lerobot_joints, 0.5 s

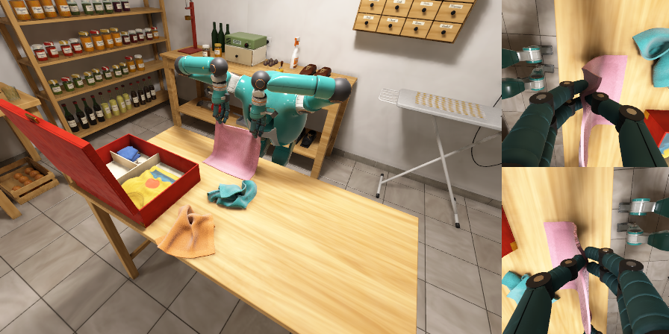R joints 141 53 -74 96 116 -100 -102, 462 -48 190, 0 1 -100, -100 0 0, 0, tips 0 -8 147, 12 7 147, -12 9 148. L joints 153 70 -96 105 -58 91 65, 462 142 178, 0 0 -100, 100 1 0, 0, tips 0 5 145, 12 -4 147, -12 -3 147. Torso joints 330. Base. Camera 1251 550 714, -68 -37 -63, -51 86 5
{"right_j1.pos": 141.3, "right_j2.pos": 53.3, "right_j3.pos": -74.1, "right_j4.pos": 96.4, "right_j5.pos": 116.1, "right_j6.pos": -100.5, "right_j7.pos": -102.3, "right_grip.pos": 0, "right_thumb_x.pos": 0.0, "right_thumb_y.pos": -7.9, "right_thumb_z.pos": 146.7, "right_index_x.pos": 11.5, "right_index_y.pos": 6.7, "right_index_z.pos": 147.2, "right_middle_x.pos": -11.5, "right_middle_y.pos": 8.5, "right_middle_z.pos": 148.0, "left_j1.pos": 153.4, "left_j2.pos": 69.7, "left_j3.pos": -95.9, "left_j4.pos": 105.3, "left_j5.pos": -57.6, "left_j6.pos": 91.0, "left_j7.pos": 65.0, "left_grip.pos": 0, "left_thumb_x.pos": 0.0, "left_thumb_y.pos": 4.7, "left_thumb_z.pos": 144.6, "left_index_x.pos": 11.5, "left_index_y.pos": -4.4, "left_index_z.pos": 146.8, "left_middle_x.pos": -11.5, "left_middle_y.pos": -2.7, "left_middle_z.pos": 146.6, "t1.pos": 330.4, "forward.pos": 0.0, "left.pos": 0.0, "turn_left.pos": 0.0}

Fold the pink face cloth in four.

{"right_j1.pos": 139.6, "right_j2.pos": 54.7, "right_j3.pos": -74.1, "right_j4.pos": 103.2, "right_j5.pos": 115.8, "right_j6.pos": -97.5, "right_j7.pos": -97.8, "right_grip.pos": 0, "right_thumb_x.pos": 0.0, "right_thumb_y.pos": 22.1, "right_thumb_z.pos": 128.3, "right_index_x.pos": 11.5, "right_index_y.pos": -16.8, "right_index_z.pos": 134.9, "right_middle_x.pos": -11.5, "right_middle_y.pos": -15.7, "right_middle_z.pos": 135.1, "left_j1.pos": 150.1, "left_j2.pos": 71.9, "left_j3.pos": -93.1, "left_j4.pos": 112.2, "left_j5.pos": -59.4, "left_j6.pos": 89.1, "left_j7.pos": 69.6, "left_grip.pos": 0, "left_thumb_x.pos": 0.0, "left_thumb_y.pos": -20.5, "left_thumb_z.pos": 128.6, "left_index_x.pos": 11.5, "left_index_y.pos": 17.0, "left_index_z.pos": 134.5, "left_middle_x.pos": -11.5, "left_middle_y.pos": 18.3, "left_middle_z.pos": 134.3, "t1.pos": 330.3, "forward.pos": 0.0, "left.pos": 0.0, "turn_left.pos": 0.0}
